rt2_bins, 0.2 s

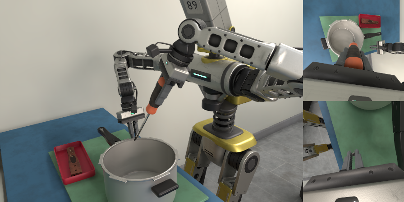R 346 -144 89, 0 25 -97, 100 3 0, 10. L 402 146 369, 28 -38 -88, -37 -89 27, 35. Base. Camera 766 728 611, -47 -81 -35, -86 52 -3

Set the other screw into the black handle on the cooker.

0 149 140 159 128 128 128 237 128 128 128 128 128 128 197 128 128 128
